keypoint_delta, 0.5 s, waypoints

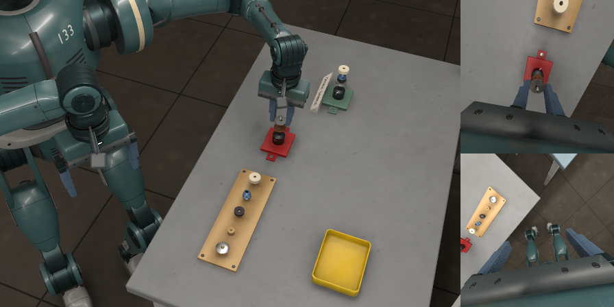R -226 770 614, 0 100 0, -84 0 -54, 110. L 128 952 937, 0 100 1, -93 0 37, 29. Base. Camera 1046, 0 76 65, 100 0 0

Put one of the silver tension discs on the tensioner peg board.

R500500500 L482458456526500490473500512 B500500500
